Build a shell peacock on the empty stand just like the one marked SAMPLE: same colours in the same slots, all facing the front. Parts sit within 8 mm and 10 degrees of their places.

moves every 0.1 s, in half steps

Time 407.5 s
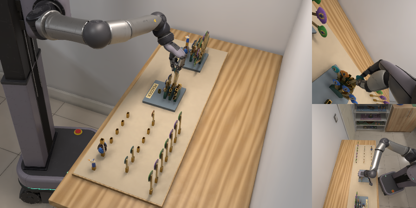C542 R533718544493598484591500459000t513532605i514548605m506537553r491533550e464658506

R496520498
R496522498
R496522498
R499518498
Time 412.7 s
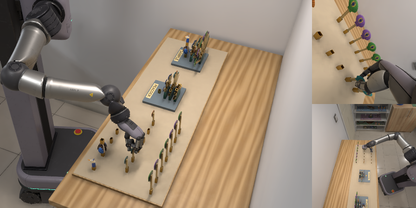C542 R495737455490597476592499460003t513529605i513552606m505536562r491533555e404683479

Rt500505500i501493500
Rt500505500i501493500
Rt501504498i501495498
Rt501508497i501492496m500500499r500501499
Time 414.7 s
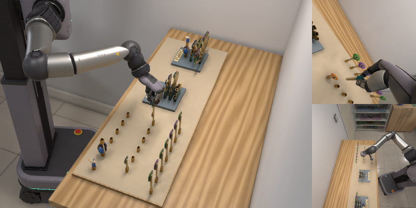C542 R511717492494598484592499460000t513532605i514548606m505538553r491536547e422672480

R548480612509500496500
R547484613509500496500
R547484610508500497500
R547488610508500497500
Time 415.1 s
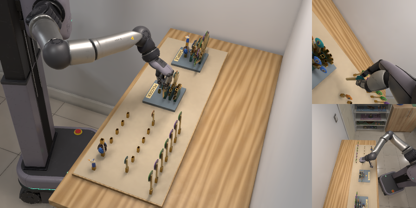C542 R521713514496599490591500459000t513532605i514548606m505538553r491536547e437664485

R545490607508500497500
R541496598
R534502583505500497500e558488540
R522514558e541500528
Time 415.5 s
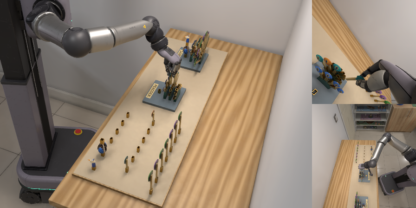C542 R528713530497600493591500459000t513532605i514548606m505538553r491536547e450659493

R512522535e526508517
R506518516
hold
hold
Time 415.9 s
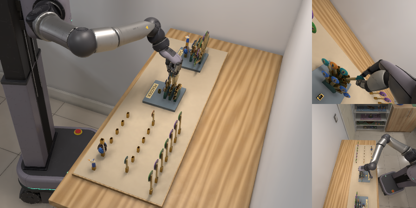C542 R530716534498600494591500459000t513532605i514548606m505538553r491536547e454660495

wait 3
R497498502
hold
hold
R498498501
hold
hold
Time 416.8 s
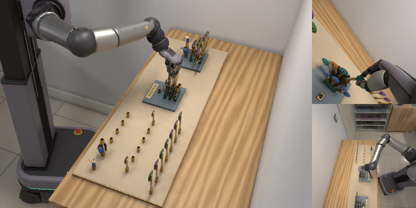C542 R530716534498600494591500459000t513532605i514548606m505538553r491536547e454660495

Rt503513496r500499502
hold
hold
Rr500499501
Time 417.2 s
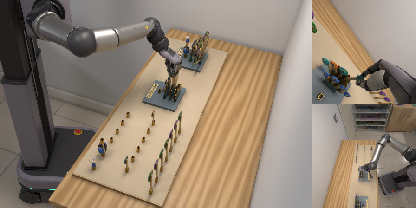C542 R530716534498600494591500459000t514532605i514548606m505538553r491535549e454660495

Rr500499501
Rt501513495
hold
hold
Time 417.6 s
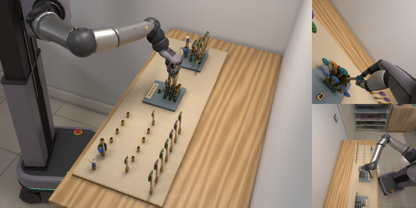C542 R530716534498600494591500459000t514532605i514548606m505538553r491534550e454660495

hold
R497502502
R495506503
R495508503
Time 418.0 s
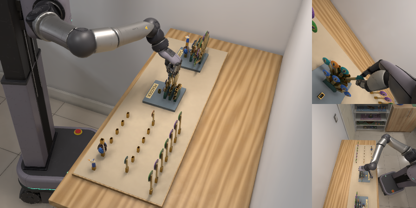C542 R529717534498600494591500459000t513532605i514548606m505538553r491534550e454660495

R496510505
R498512504
R499516506
R502520506
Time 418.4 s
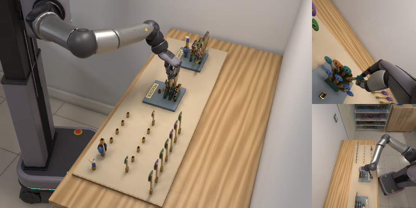C542 R529720535498600494591500459000t513532605i514548606m505538553r491534550e454660495

R502522506
R503522505
R503518505
R501510504
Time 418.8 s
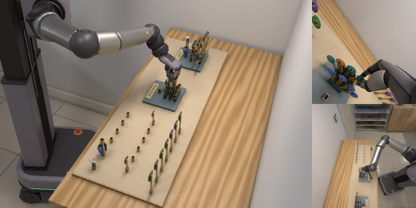C542 R530723535498600494591500459000t513532605i514548606m505538553r491534550e455662496

R499504503
hold
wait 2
Rt501507498i501493498
R499500503t501500500i500499500
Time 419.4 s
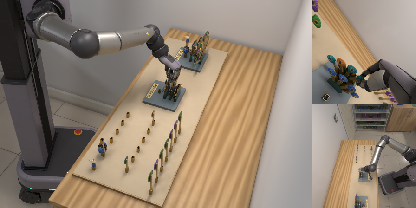C542 R530724535498600494591500459000t513532605i514548606m505538553r491534550e456662496

Rt500498500i500501500
Rt500497500i500502500
R498498501t500497500i500504500
R498494501t500493499i499507499m500500502r500500502
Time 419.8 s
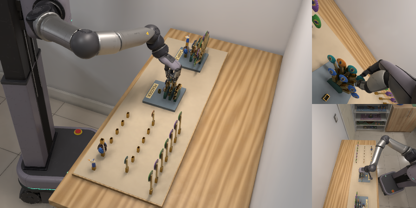C542 R530724535498600494591500459003t513529605i514551606m505538553r491534550e456662496

R498482501t500495499i499505499m500500503r500500503
R496470498i499502499m500499505r500500504
R490470485497500502500t499499500m500500503r500500504
R481478465492500503500m500498504
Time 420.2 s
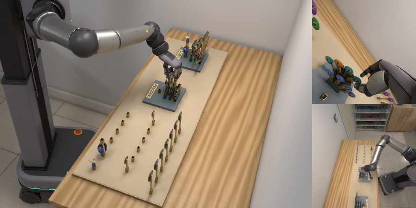C542 R529720534497600493591500459010t513524604i513555605m506537557r491534554e454660496

R468496442484500506500m500499503
R459510424479500509500m500500504e459514467
R454522413473500511500m500500502
R453528409472500512500m500500502
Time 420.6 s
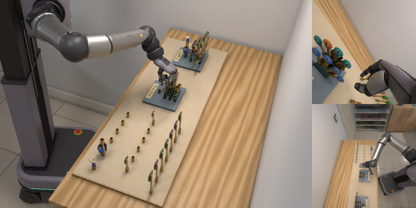C542 R524721523494599484591499459009t512524604i513555605m506536561r491534555e447662490

R453534409472500512500m500500501
R457538414473500511500
R463546431479500509500
R474550450486500504500
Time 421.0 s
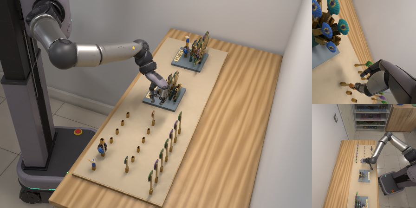C542 R516727506487594468591499460009t512524604i513555605m506536562r491534555e440665486

R484548470
R492542484
R496526493
hold
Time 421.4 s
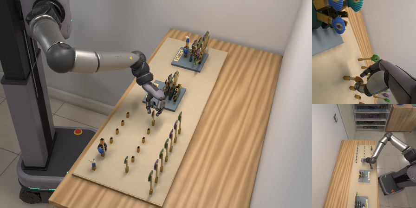C542 R513736500486592464592498460009t512524604i513555605m506536562r491534555e439668485

hold
hold
Rt500504500i500496500
hold
Rt500504500i500495500
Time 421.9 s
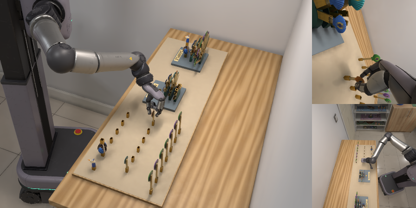C542 R513736500486592464592498460007t512525604i513554605m506536562r491534555e439668485

Rt500504500i500495500
Rt500504500i501495500
Rt500504500i501495500
Rt500500499i500497500
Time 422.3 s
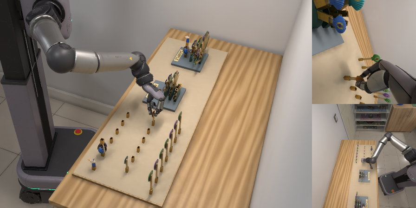C542 R513736500486592464592498460000t513530605i514548606m506536562r491534555e439668485

R499500503t501504498i501495498
Rt501509497i501491496m500500498r500500498
Rt501512496i502490495m500500497
R498496501i502491496r500500497
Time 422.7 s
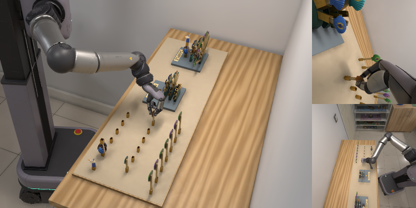C542 R513737500486592464591498460000t513530604i514547605m506536561r491534554e439668485

R498484501m500500497
R499466503m500500497r500500498
R503448508504500499500r500500498
R507436514512500497500m500500497r500500498
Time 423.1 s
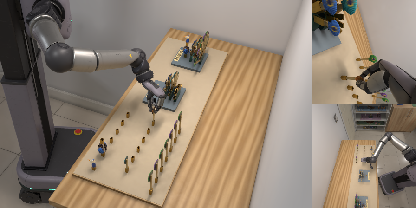C542 R513733500486592464591498460000t513531604i514547605m506536557r491534552e438667484

R513440527522500493500
R521452539530500487500t502510497m500500497r500501498
R525462548536500486500e493504497
R527470552538500484500
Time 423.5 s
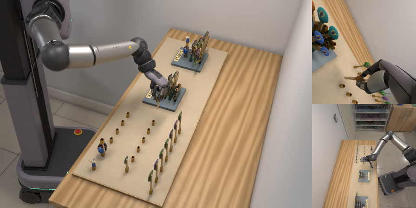C542 R516723506491597478591499460000t513531604i514547605m506536554r491534549e436666484

R528474553539500486500m500501499r500501498
R528478553538500484500
R528482556538500484500
R527488554536500486500
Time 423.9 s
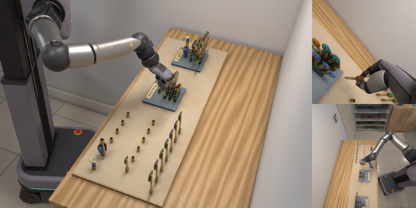C542 R521719516500600502591500459000t513531604i514547605m506537553r491535547e436666484

R523502545525500491500
R518512534513500494500
R509514521
hold
